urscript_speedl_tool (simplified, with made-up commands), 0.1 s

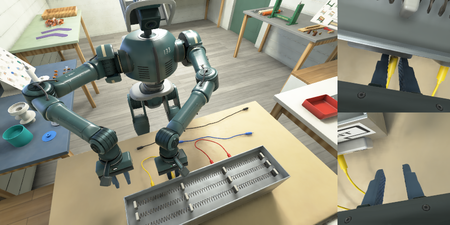R -189 597 218, 8 97 -22, -94 0 -34, 30. L -1 634 247, 9 97 -22, -94 1 -33, 18. Base. Camera 696, -2 73 69, 100 3 0

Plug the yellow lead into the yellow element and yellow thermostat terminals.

right: speedl(in_tool([0.000, 0.000, 0.000, 0.00, 0.00, 0.00]), a=5)
right: rq_move(184)
left: speedl(in_tool([-0.068, 0.005, -0.008, -0.01, 0.10, 0.01]), a=5)
left: rq_move(214)
set_base([0.000, 0.000, 0.00])
